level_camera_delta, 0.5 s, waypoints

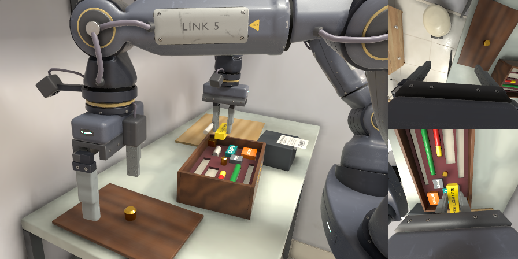R 91 275 754, 0 100 0, -95 0 31, 25. L -105 239 379, 0 100 0, 26 0 96, 110. Base. Camera 416, 2 35 94, 100 -5 0

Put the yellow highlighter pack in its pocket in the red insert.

R464514384500500500497 L500500500 B500500500
